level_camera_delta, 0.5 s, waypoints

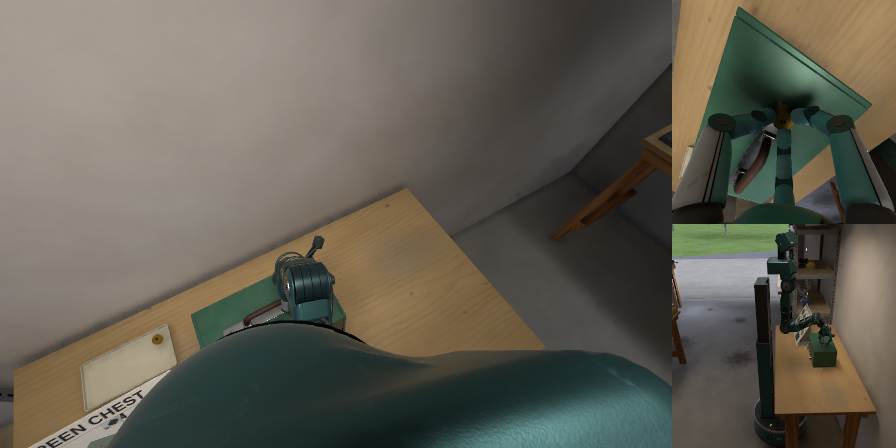R -82 704 250, 0 100 0, 51 0 -86, 18, tips 0 -20 151, 16 9 151, -13 7 150. Base. Head -26 57. Camera 876, 0 84 54, 100 0 0

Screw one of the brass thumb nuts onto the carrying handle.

R500499503500501500505t500497500i502500500m498501500 B500500500
